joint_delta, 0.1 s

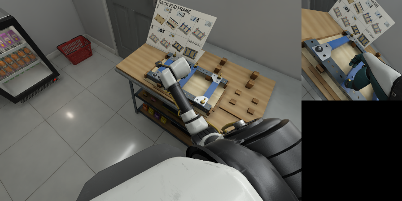R joints 9 17 100 -10 -83 47, 461 -393 103, 0 0 -100, 69 -72 0, 47, tips 15 14 124, 24 76 125, 6 77 125, -10 40 66, -21 39 59. Torso joints 440. Base. Head -26 57. Camera 54 -34 709, 48 -23 -84, -44 -90 0

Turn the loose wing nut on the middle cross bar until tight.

R504527489540520479486t501502499i500500500m500500500r500500500l500500500 B500500500
